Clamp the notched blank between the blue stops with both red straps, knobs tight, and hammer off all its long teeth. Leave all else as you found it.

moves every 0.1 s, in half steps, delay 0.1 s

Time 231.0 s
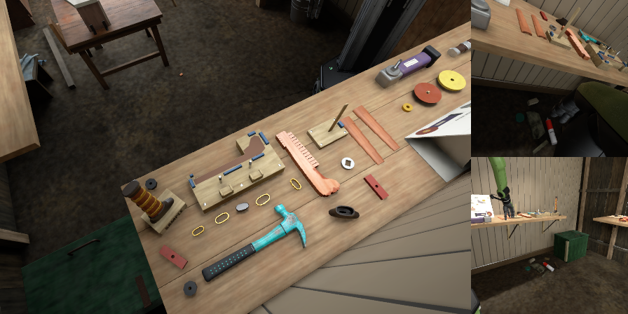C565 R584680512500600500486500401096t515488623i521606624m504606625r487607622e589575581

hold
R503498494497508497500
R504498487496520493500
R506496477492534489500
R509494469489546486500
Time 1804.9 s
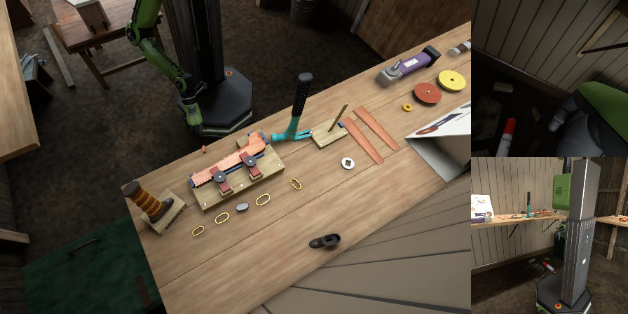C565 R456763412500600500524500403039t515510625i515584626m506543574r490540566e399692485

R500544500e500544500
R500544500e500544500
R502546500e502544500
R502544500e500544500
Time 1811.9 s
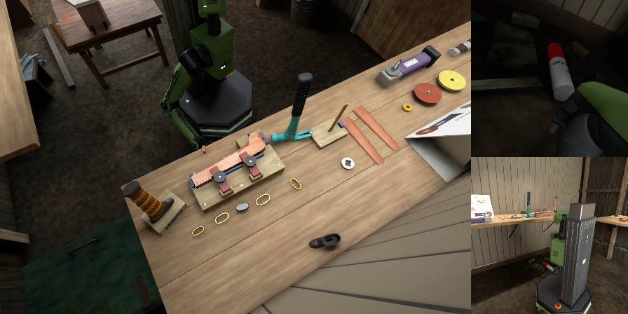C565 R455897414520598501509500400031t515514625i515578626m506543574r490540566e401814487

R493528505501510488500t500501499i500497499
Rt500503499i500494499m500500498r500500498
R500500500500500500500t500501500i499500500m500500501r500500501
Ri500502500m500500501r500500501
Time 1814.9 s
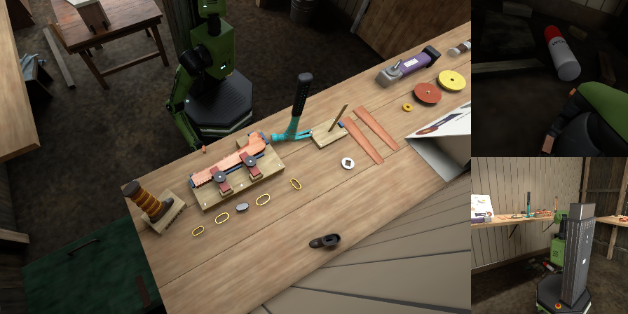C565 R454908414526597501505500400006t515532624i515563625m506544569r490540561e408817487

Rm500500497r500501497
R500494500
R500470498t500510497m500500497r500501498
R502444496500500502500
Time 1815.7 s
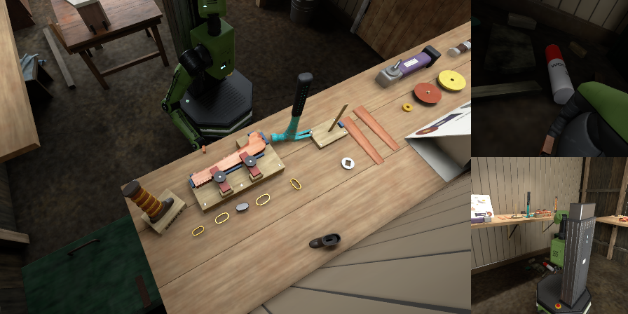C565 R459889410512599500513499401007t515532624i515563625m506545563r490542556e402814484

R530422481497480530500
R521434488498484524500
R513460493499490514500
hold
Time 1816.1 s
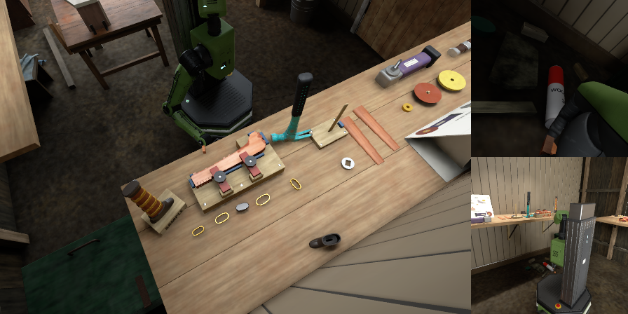C565 R463875407495600499524500403007t515532624i515563625m506545563r490542556e404815480

hold
hold
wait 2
R500496500
R500490500e500492500
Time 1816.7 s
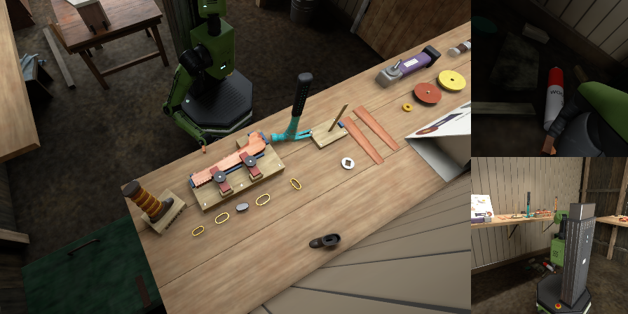C565 R463875407495600499525500403007t515532624i515563625m506545563r490542556e404815480

R500484500e500484500
R500476500e500476500
R500470500e500470500
R500464500e500464500
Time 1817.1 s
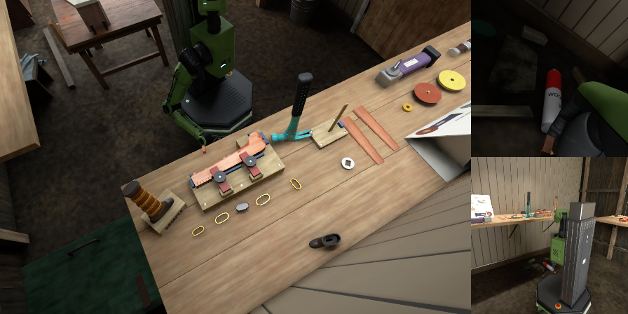C565 R463870407495600499525500403007t515532624i515563625m506545563r490542556e404810480

R500458500e500460500
R500452500e498456498
R498446500e496454498
R498448500e498454498
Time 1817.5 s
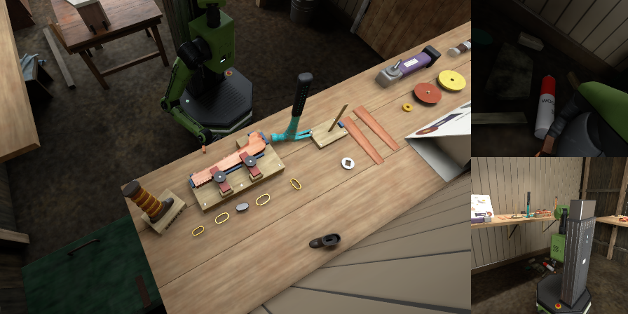C565 R463862407495600498524500403007t515532624i515563625m506545563r490542556e404804480

R500450500e498454498
R500454498e502456500
R500452498e500454498
R500450500e500454500
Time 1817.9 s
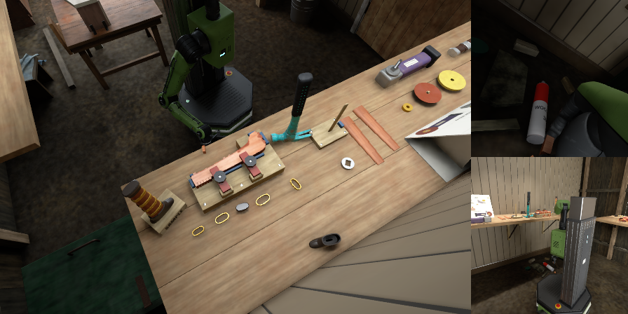C565 R463850407495600498524500403007t515532624i515563625m506545563r490542556e404791480

R500452500e500454500
R500454500e500454500
R500454500e500454500
R500452500e500454500
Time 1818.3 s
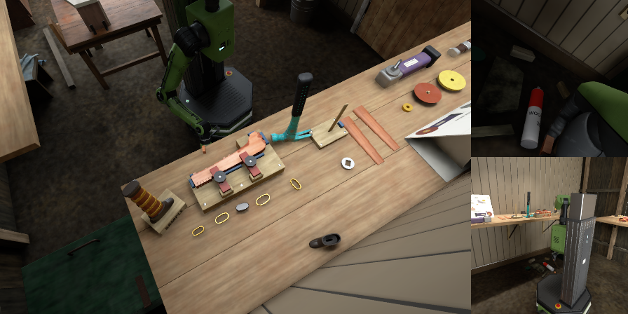C565 R463840407495600498524500403007t515532624i515563625m506545563r490542556e404781480

R500452500e500454500
R500452500e500454498
R500452500e500454498
R500454500e500454500
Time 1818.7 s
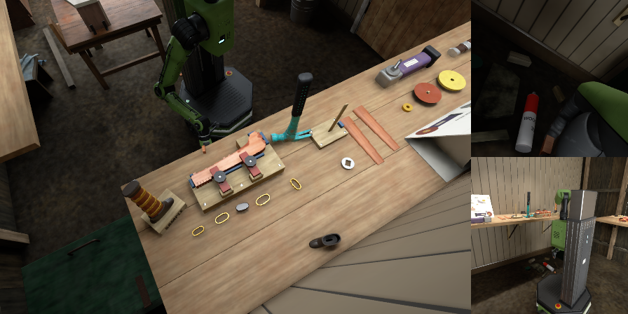C565 R463830407495600498524500403007t515532624i515563625m506545563r490542556e404771480

R500454498e500454500
R500452498e500454498
R500450500e498454498
R498450500e498454500
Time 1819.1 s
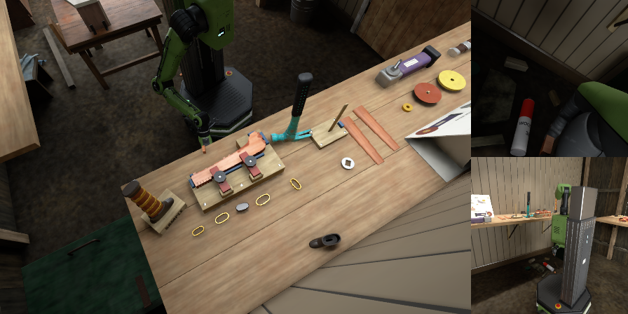C565 R463820407495600498524499403007t515532624i515563625m506545563r490542556e404761480

R498454500e500454500
R500456500e500454500
R500454500e502456500
R500450500e500454498
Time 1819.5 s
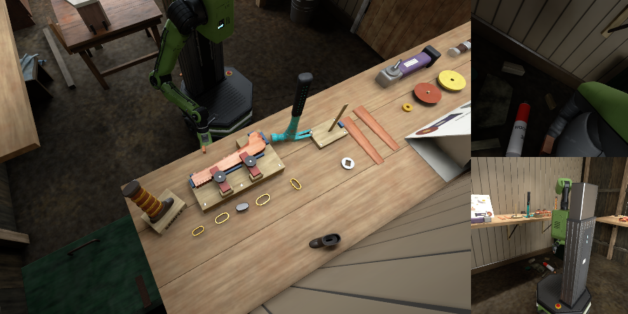C565 R463810407495600498524500403007t515532624i515563625m506545563r490542556e404751480

R500450500e500454498
R500454500e500454500
R500454500e500454500
R500452500e500454500
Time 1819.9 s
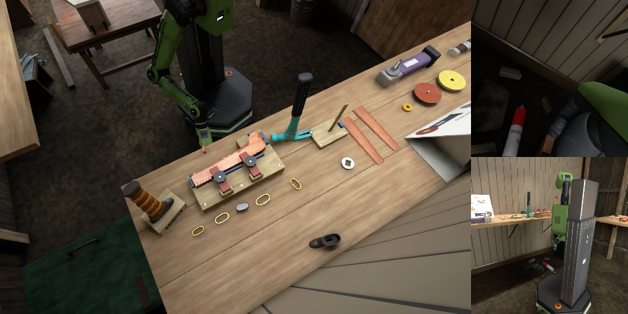C565 R463800407495600498524500403007t515532624i515563625m506545563r490542556e404741480

R500452500e500454498
R500450500e500454498
R500452500e500454498
R500454500e500454500
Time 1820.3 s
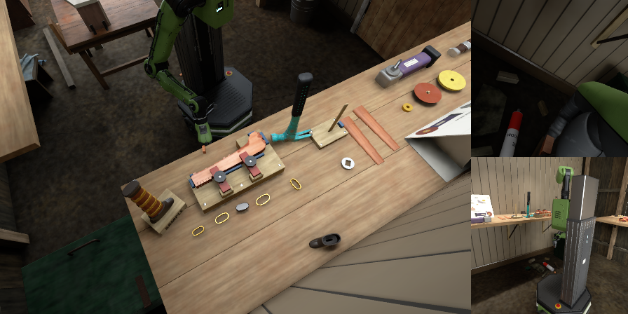C565 R463790407495600498524500403007t515532624i515563625m506545563r490542556e404731480

R500454500e500454500
R500452500e500454498
R500456498e502456500
R500464498e504456500
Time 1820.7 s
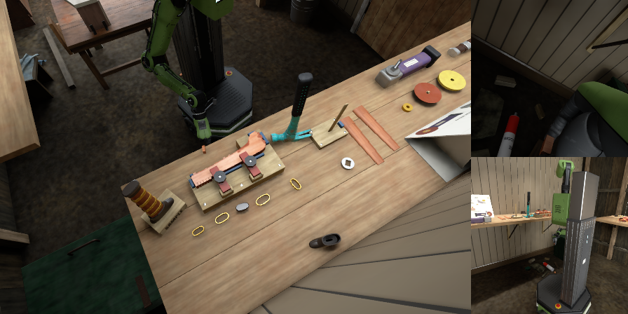C565 R463780407495600498524500403007t515532624i515563625m506545563r490542556e404721480

R500472500e504464500
R498478500e500476500
R500484500e498486500
R500490500
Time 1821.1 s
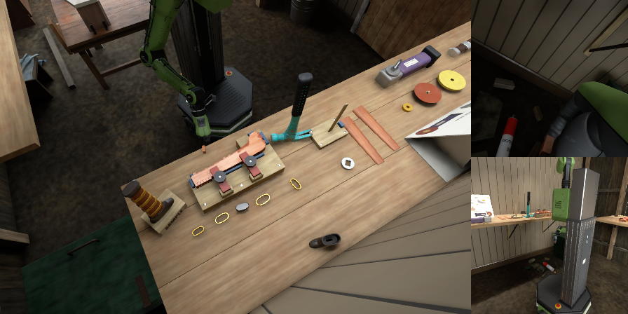C565 R463776406495600499525500403007t515532624i515563625m506545563r490542556e405715480

hold
hold
hold
R507476493500500504500
R516448484497500508500
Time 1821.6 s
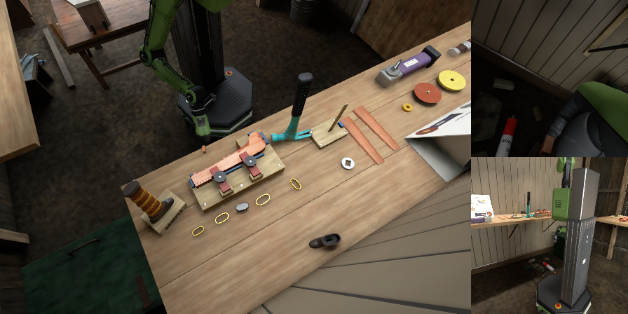C565 R463775407495600499524500403007t515532624i515563625m506545563r490542556e405715479

R523418474495500510500
R525402470495500512500
R523390470495500514500
R521386472495500514500
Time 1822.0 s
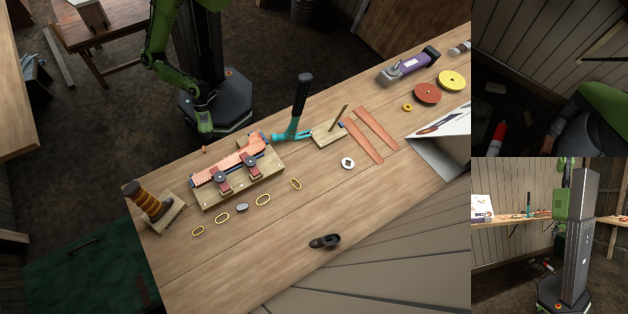C565 R467758401488599495524498403007t515532624i515563625m506545563r490542556e409715471

R517384474493502513500
R515384473493502511500
R513384471491502509500
R511386467489502507500
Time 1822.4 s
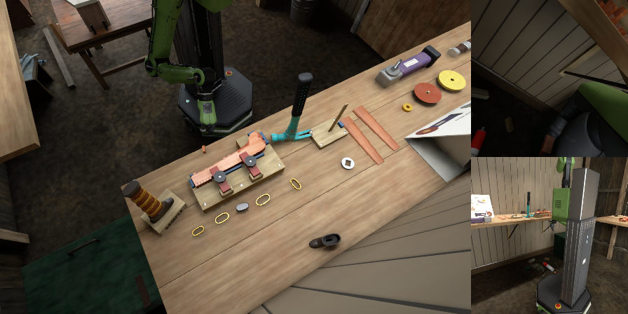C565 R471733395479597490524495403007t515532624i515563625m506545563r490542556e417714458

R512388465489502505500
R512388463487500505500
R514390459487496505500
R517394451489494505500
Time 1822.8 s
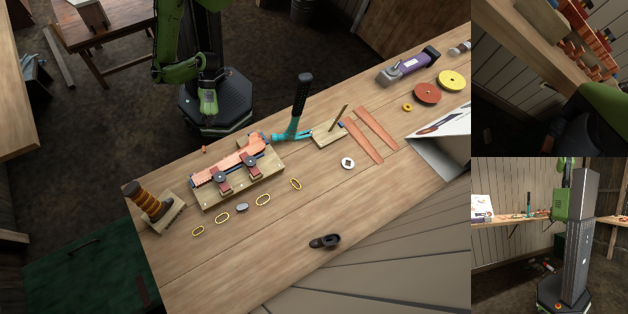C565 R473710387476595482524488404007t515532624i515563625m506545563r490542556e427708444

R525408436496496504500
R532422421504496502500
R540442408512496503500
R544458404518496502500
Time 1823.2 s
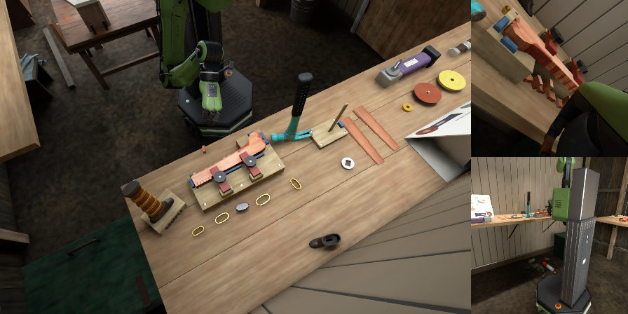C565 R478693375474594480526487404007t515532624i515563625m506545563r490542556e438702434

R538474419518496500500
R528484445514498499500
R515494471508498501500
hold
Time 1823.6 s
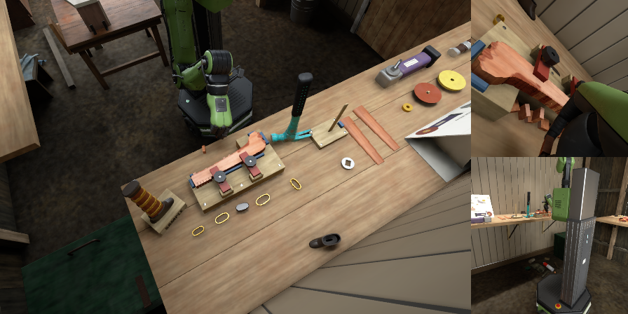C565 R486686359473596492529500404007t515532624i515563625m506545563r490542556e455689424

hold
hold
R502518498
R505538494
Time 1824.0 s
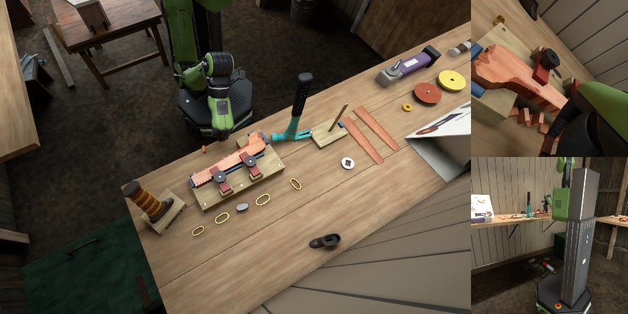C565 R486686358473596492529501404007t515532624i515563625m506545563r490542556e455689424

R507554495500500498500
R507554495
R504544496
R502530498
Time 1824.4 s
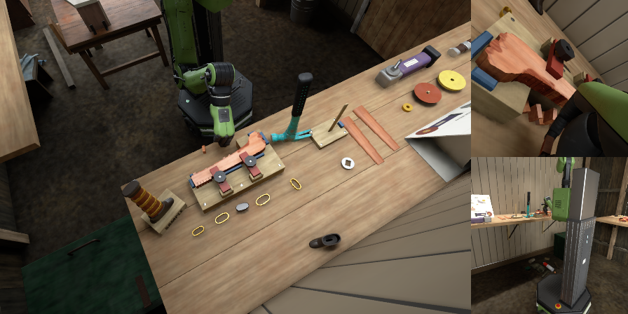C565 R487696357474596492529500404007t515532624i515563625m506545563r490542556e454693427

R502524498
R502518498t501507498i501492498r500501500
R502512500t500502499i500497499r500501500
Rt500499500i500501500r500499500
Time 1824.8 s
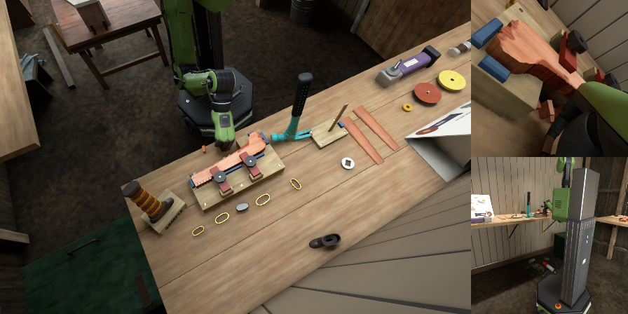C565 R487701356474596492529500404007t515532624i515563625m506545563r490543556e453695428

Rt500498500i500502500r500499500
R500498500t500497500i500503500
Rt500496500i500504500
Rt500495500i500504500m500500502r500499504
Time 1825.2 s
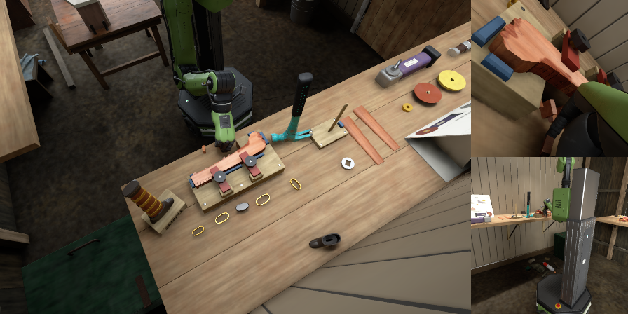C565 R488702357474596492529500404012t515529624i515566625m506545563r490542556e453696429

Rt500496500i500503500m500498507r500498506
Rm500498508r500498506
Rt501498500m500499507r500500505
Rm500501504r500500504
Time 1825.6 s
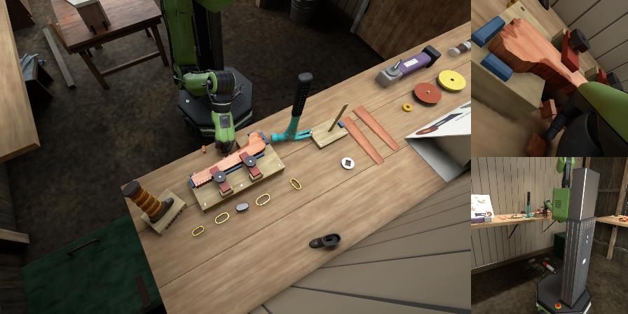C565 R487702356474596492529500404017t514524624i515570625m506543569r490540562e452696429

Rm500500502
Rm500501502
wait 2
R500472502
R495444508498502500500
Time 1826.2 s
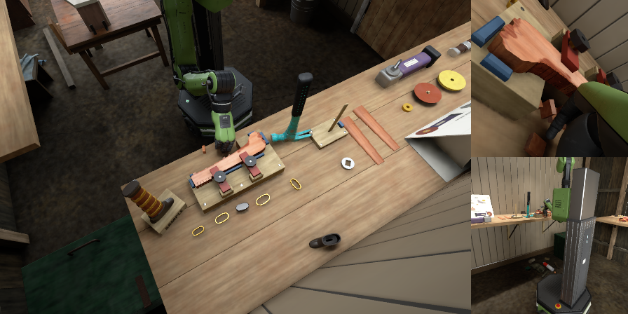C565 R487702357474596492529500404019t515523624i515570625m506544574r490540566e453695428

R477428530492504499500
R458436556484508500500
R444474577480510500500
R441516588478510498500
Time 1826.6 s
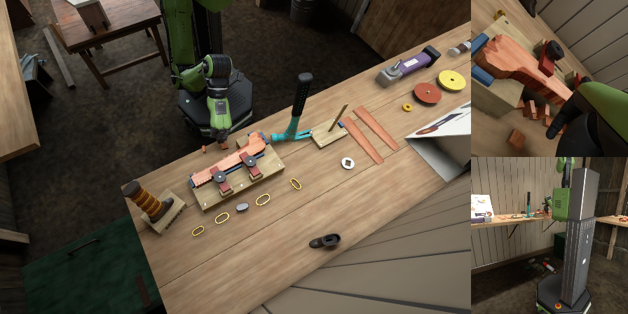C565 R482688364474595485526492404019t515523624i515570625m506544574r490540566e445696428

R443550591484508500500
R447568585490506501500
R457586568498504502500
R467602549506502503500
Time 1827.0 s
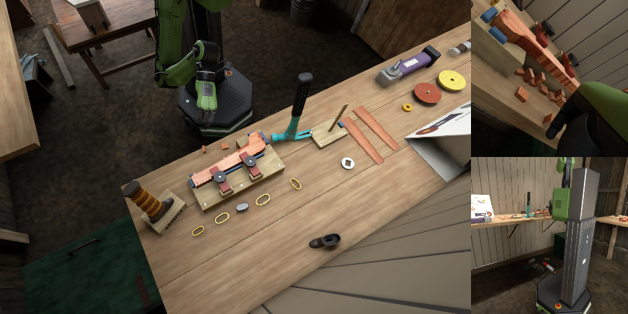C565 R472697380473593476521482404019t515523624i515570625m506544574r490540566e428703437

R475612528512502501500
R481616512514502499500
R482616502512504497500
R482616500511504495500
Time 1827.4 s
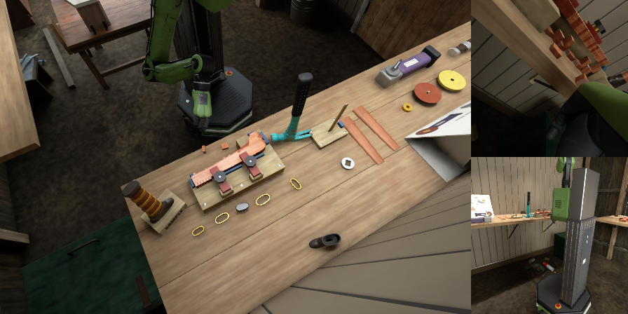C565 R465719387472594482520488403019t515523624i515570625m506544574r490540566e415708450

R480616498509504493500
R478616496509506491500
R477614490507508489500
R478612484505510486500
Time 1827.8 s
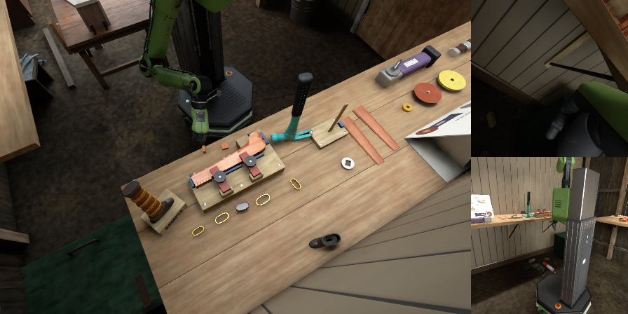C565 R461747386477597491515495401019t515523624i515570625m506544574r490540566e409711460

R474612479503510486500
R470612479503512486500
R468610481505514486500
R468604483505514488500
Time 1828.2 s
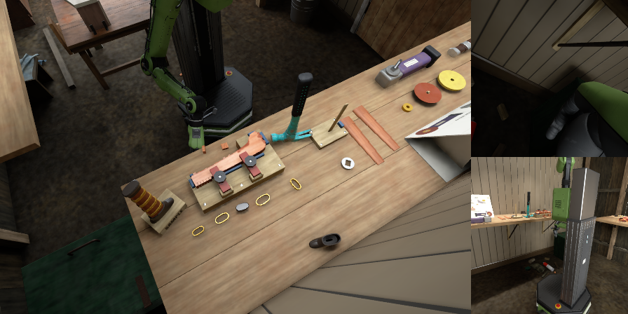C565 R456768383485599496508497400019t515523624i515570625m506544574r490540566e410713463

R471586487505512490500
R477564492503510494500
R486532495
R494510499500502498500
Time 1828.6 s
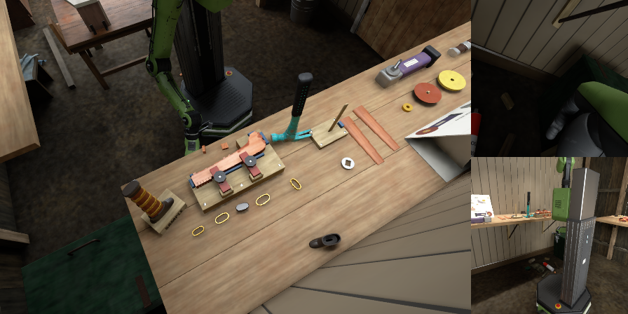C565 R450786380491600500498500400019t515523624i515570625m506544574r490540566e415715463

hold
hold
hold
hold
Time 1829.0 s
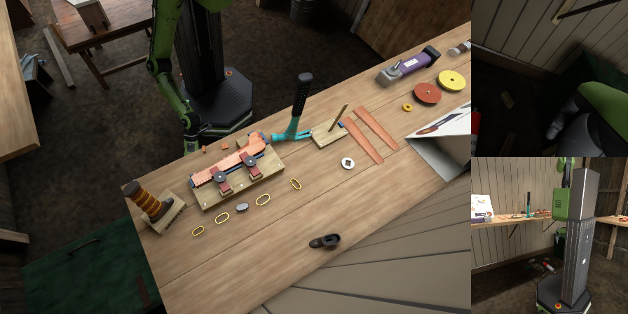C565 R450788380492600500497500400019t515523624i515570625m506544574r490540566e415715463

R500500500
R500504500
R500512500e500512500
R502520500e500522500
R500528500e498530500
R500532500e498534500
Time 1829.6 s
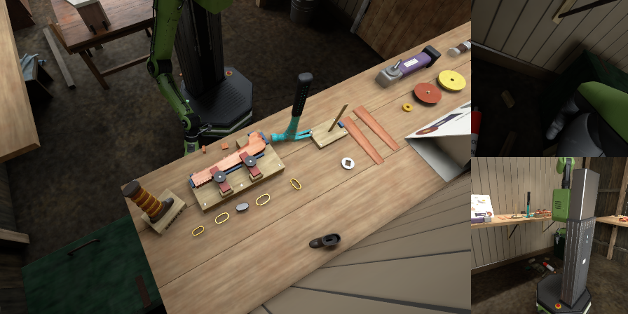C565 R450791380492600501498500400019t515523624i515570625m506544574r490540566e415719463

R500538500e500540500
R500544500e502542500
R502550500e504544500
R502554500e504546500
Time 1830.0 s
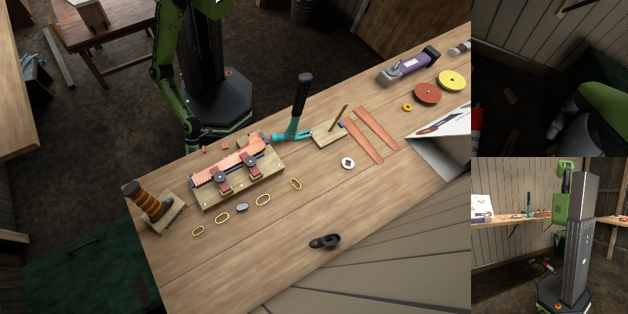C565 R449798380492600501498500400019t515523624i515570625m506544574r490540566e415725463

R500550500e502546500
R500546500e500544500
R500544500e500544500
R500544500e500544500
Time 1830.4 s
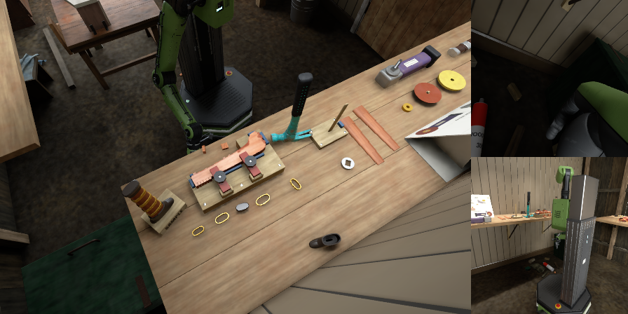C565 R450809380493600501498501400019t515523624i515570625m506544574r490540566e416735463

R500544500e500544500
R500544500e500544500
R500546500e500544500
R500546500e500544500
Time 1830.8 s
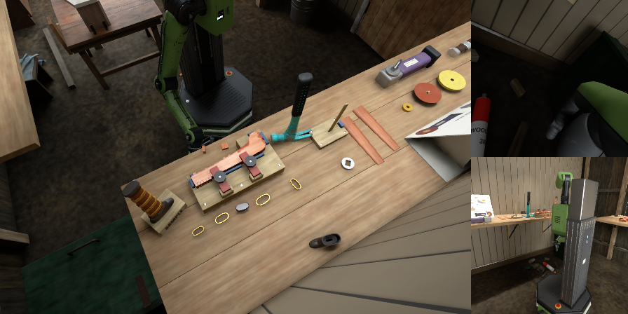C565 R450820380492600501498501400019t515523624i515570625m506544574r490540566e416747463

R502544500e500544500
R502544502e500544500
R500546502e500544500
R500544500e500544500
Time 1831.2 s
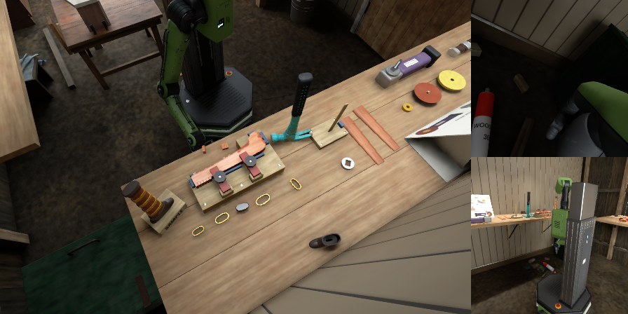C565 R450829380492600501498501400019t515523624i515570625m506544574r490540566e416757463

R500546500e500544500
R500544500e500544500
R500546500e500544500
R500542500e500544500
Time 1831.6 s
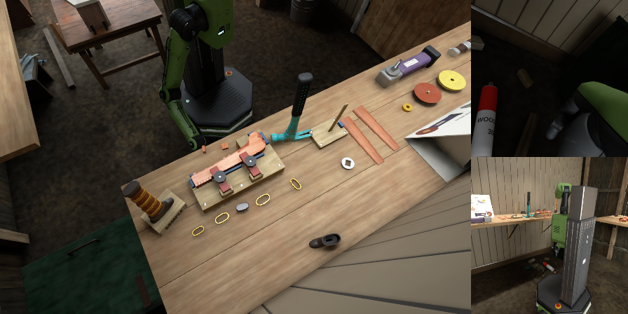C565 R450839380493600501498501400019t515523624i515570625m506544574r490540566e416766463

R500544500e500544500
R500544500e500544500
R500546500e500544500
R502546500e502544500
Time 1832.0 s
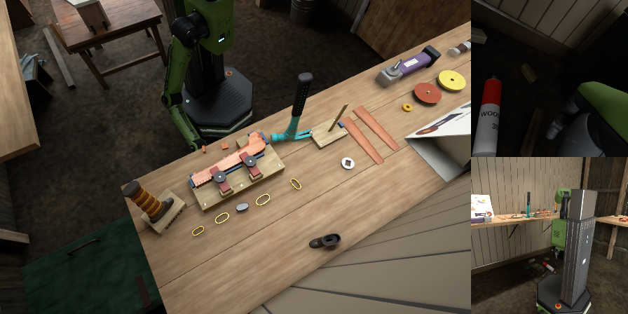C565 R449848380492600501498501400019t515523624i515570625m506544574r490540566e416776463

R502546500e502544500
R500542500e500544500
R500542500e498544500
R500546500e500544500
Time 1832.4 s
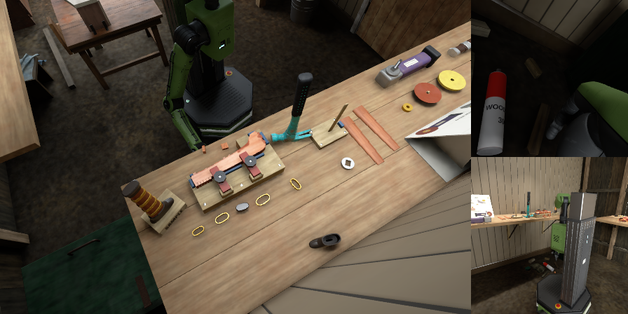C565 R450857380492600501498501400019t515523624i515570625m506544574r490540566e416785463

R500546502e500546500
R500546500e500544500
R500544500e500544500
R500544500e500544500
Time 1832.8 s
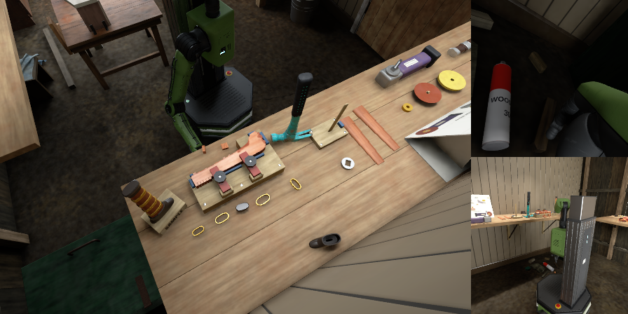C565 R450866380492600501498501400019t515523624i515570625m506544574r490540566e416792463

R500544500e500544500
R500546500e500544500
R500546500e500546500
R500544500e500546500
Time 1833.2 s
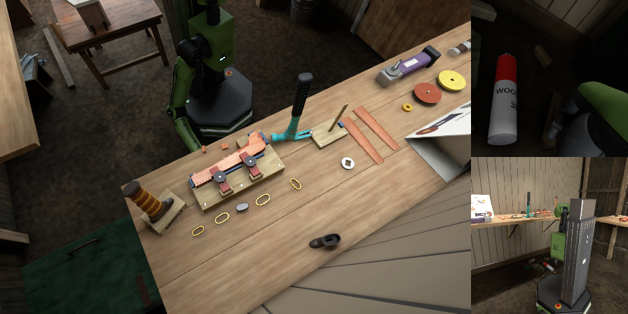C565 R450877380492600501498501400019t515523624i515570625m506544574r490540566e416804463

R500540500e498544500
R500534500e496542502
R500528500e496534502
R500522500e498524502
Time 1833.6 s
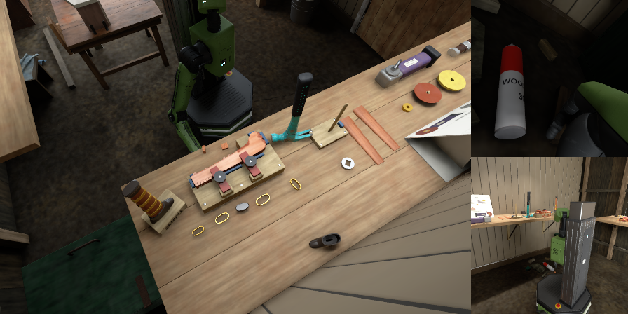C565 R450885380492600500498500400019t515523624i515570625m506544574r490540566e415813463

R500514500e500514500
Re500508500
hold
hold
